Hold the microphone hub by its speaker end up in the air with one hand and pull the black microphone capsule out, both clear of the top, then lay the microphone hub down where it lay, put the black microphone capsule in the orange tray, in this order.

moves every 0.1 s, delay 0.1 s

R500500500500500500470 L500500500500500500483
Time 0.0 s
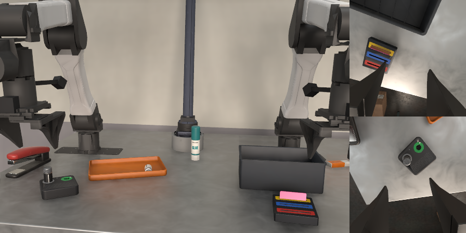C510 R426551434501600503600499493075 L574552423500600502600501492075

R501503506 L490498501499500504500
R504507516499499500500 L475496502498501509500
R504509522 L461493503497501514500
R504509522498499501500 L452491505496502517500
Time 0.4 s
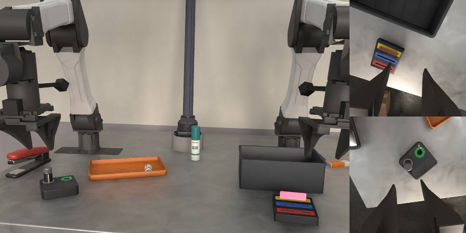C510 R427553439501600502600499494045 L565551423489599501599511491058

R504510519 L447490505496502519500
R504510518498499500500 L446489506496502520500
R502508512 L458491504497501515500
R501504506 L480495503
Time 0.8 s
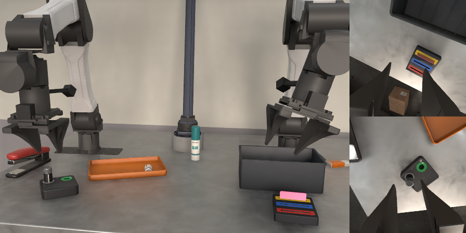C510 R428557445500600500600500495045 L546548425465594496593534488058

L494498501499500502500
hold
L499499501
R501502496499500500500 L491498502499500504500
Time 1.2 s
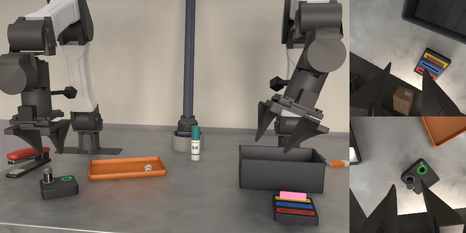C510 R428557446500600500600500495045 L544548425464593496593535488058

R500507488497500500500 L479496503498501508500
R500513486497500500500 L469494504498501511500
R501517489 L463493504497501513500
R501518494499500500500 L461492504497501514500
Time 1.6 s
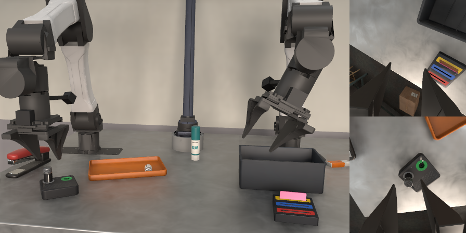C510 R428561441500600497600500495045 L534546426452587494587547486058

R501518498 L460491505497502515500
R501516500 L458490505497502516500
R501514501 L458490505497501515500
R501510500 L466492504498501512500
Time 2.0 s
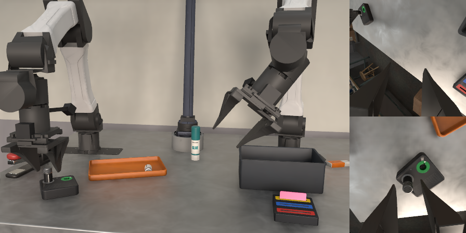C510 R428567441500600496600500495045 L517543428435575492575563482058

L483495503
hold
R501502501500500500460
R501502501500500500460
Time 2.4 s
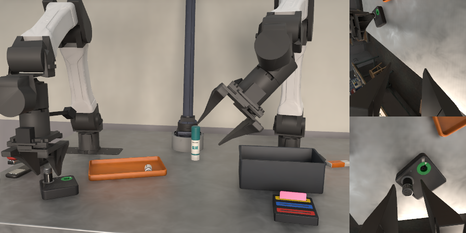C510 R428568440500600496600500495031 L513542428431572492572567481058

R501501501500500500469
hold
hold
R502493501 L485496503498500505500
R504481501499501499500 L463493506497501513500
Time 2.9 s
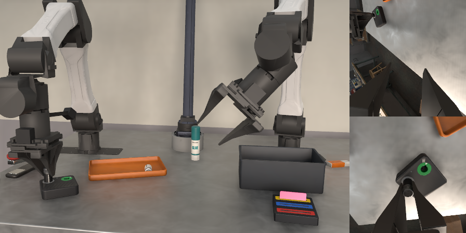C510 R428568441500600496600500495017 L512542428430571491571568481058

R506468499496503497500 L448492507496502518500
R508459496492505494500 L445492506496502519500
R512457495489507491500 L443493505496502520500
R515461495488508489500 L441496506497502519500
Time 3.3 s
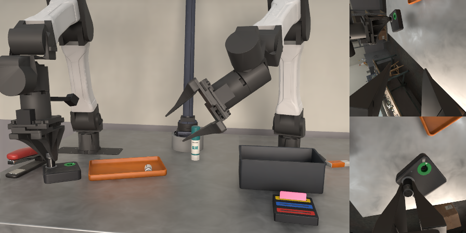C510 R431556440506599489599493489017 L490539430414550489551582475058

R515466495488509488500 L440500507497502518500
R515469495487509488500 L441503507498502517500
R513471494488509490500 L446504507498502515500
R511475495490507491500 L453503507498502513500
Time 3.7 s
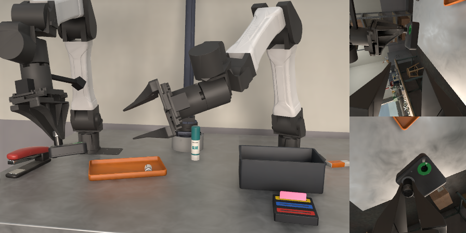C510 R436545439517595473595477479017 L467538433404527489529591471058

R508482496492505493500 L466501505498502510500
L482499502
R503493497 L494499502
hold
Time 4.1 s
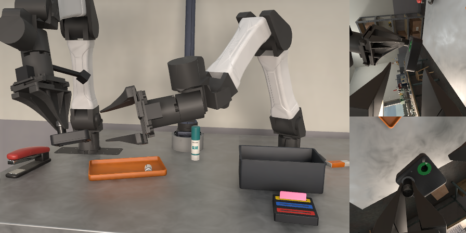C510 R437542438520593468593472476017 L459539434402519491521593469058

hold
L496502495
L490505489499501501500
L485506488499503501500
L484507489500503500500
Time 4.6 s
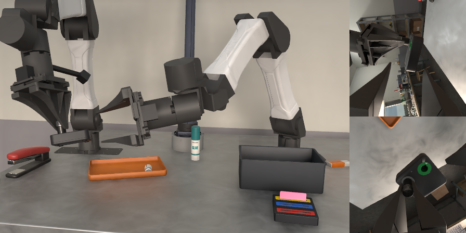C510 R437542438520593468593472476017 L456540431402518492519593468058

L484506491500503500500
L486505492
L487505495
L488505498
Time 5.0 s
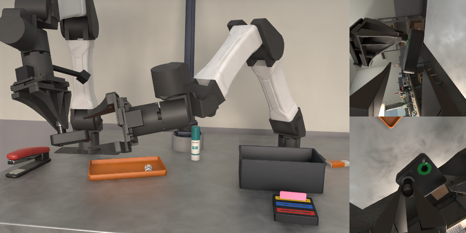C510 R437542438520593468593472476017 L450541428402517494518593467058

L491504500500500500460
L495503500500500500460
L498502500501500500460
L498501500501500500467
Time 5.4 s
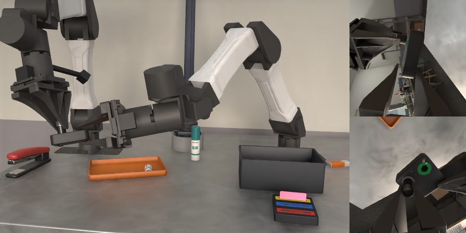C510 R437542438520593468593472476017 L448542428402517494518593467022

hold
R502488498497501499500 L500504499500500499500
R502478501495502501500 L501510498501499497500
R501467503493503503500 L501517498502498495500
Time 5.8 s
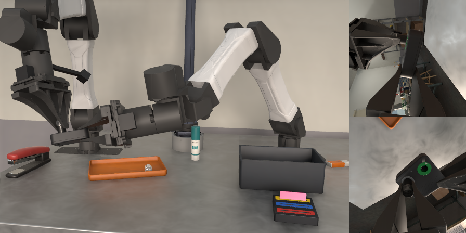C510 R438541439519593468593473475017 L448542428402517494518593467022

R501457505491503504500 L503526496503497493500
R502450508489503503500 L506536494504496490500
R501454512490503504500 L507534495505496491500
R501462519494504505500 L505518496503497494500
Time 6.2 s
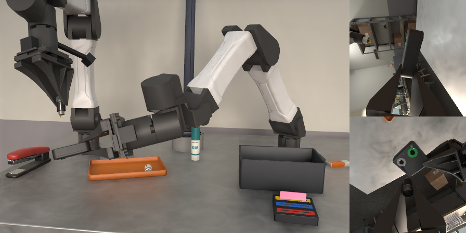C510 R437524442511589457593476474017 L450554427404528492529592473022

R501463522495505507500 L501498497
R501470518496504506500
R501483510
hold
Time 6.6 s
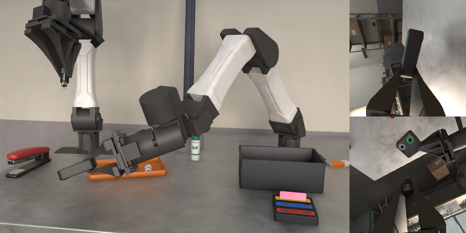C510 R438514448503588452594481470017 L451558427406533492534591476022

R500498501499500500500
hold
R501498500
L492484498499497502500
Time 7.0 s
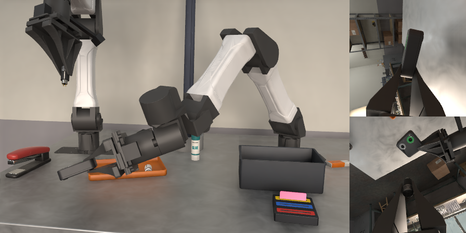C510 R438514449503588452594481470017 L451558427406533492534591476022

L484486500504494499500
L479486501509491496500
L474485504511490495500
L473488506511490494500
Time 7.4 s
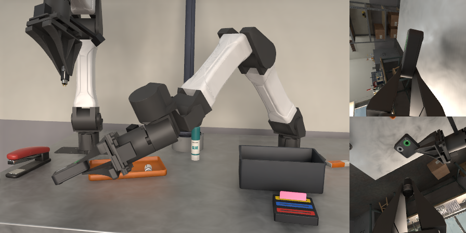C510 R438514449503588452594481470017 L445559428411544485545589492022

L474493506511490494500
L477498505511490495500
L480501503509492497500
L484501501506495500500
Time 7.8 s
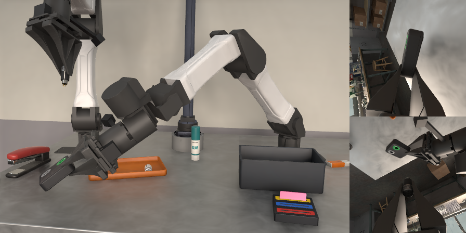C510 R438514449503588452594481470017 L438563431420558482556582513022

L488498499502498503540
L491493498499499504540
L493490498498500504540
L494491499499501503528
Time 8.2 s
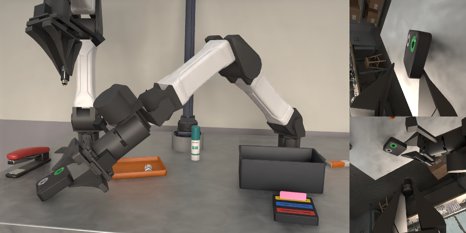C510 R438514449503588452594481470017 L436565430421558482556581516064

L494492499499501503500
hold
L496494501
L499495502
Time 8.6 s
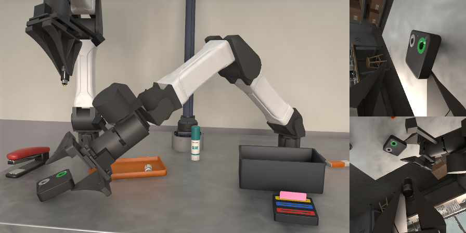C510 R438514449503588452594481470017 L436564430420558482556582516075

L504498503
L509498506
L513493507
R504507503499500501500 L516486505
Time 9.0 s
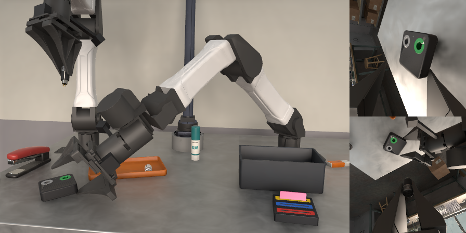C510 R438514449503588452594481470017 L440567432421559483557581516075

R509521508498501503500 L518481504
R514535514498501505500 L520477504
R516542517497501506500 L524474506
R517544518497501506500 L529471507
